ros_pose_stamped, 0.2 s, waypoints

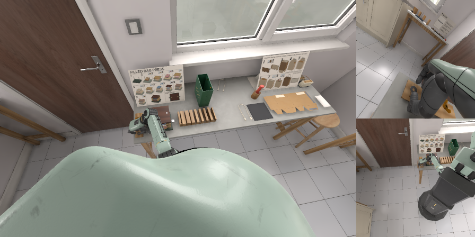R 255 515 740, -3 3 -100, -62 78 4, 15, tips 22 32 129, 23 81 130, 8 52 90, -13 48 80. Base. Head 34 60. Camera 85 38 1661, 42 28 -86, 56 -83 0
pose: {position: {x: 0.2550, y: 0.5148, z: 0.7401}, orientation: {x: 0.330, y: -0.944, z: -0.017, w: 0.008}}
gripper: {position: 0.0153}
thumb: {thumb_x: 0.0219, thumb_y: 0.0323, thumb_z: 0.1286}
index: {index_x: 0.0229, index_y: 0.0810, index_z: 0.1302}
middle: {middle_x: 0.0082, middle_y: 0.0524, middle_z: 0.0898}
ring: {ring_x: -0.0134, ring_y: 0.0483, ring_z: 0.0796}
base: {forward: 0.0000, left: 0.0000, turn_left: 0.000}
head: {pan: 0.600, tilt: 1.042}

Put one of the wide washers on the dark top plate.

pose: {position: {x: 0.2547, y: 0.5142, z: 0.7346}, orientation: {x: 0.330, y: -0.944, z: -0.017, w: 0.007}}
gripper: {position: 0.0155}
thumb: {thumb_x: 0.0218, thumb_y: 0.0323, thumb_z: 0.1286}
index: {index_x: 0.0231, index_y: 0.0803, index_z: 0.1305}
middle: {middle_x: 0.0077, middle_y: 0.0525, middle_z: 0.0898}
ring: {ring_x: -0.0134, ring_y: 0.0483, ring_z: 0.0797}
base: {forward: 0.0000, left: -0.0001, turn_left: 0.000}
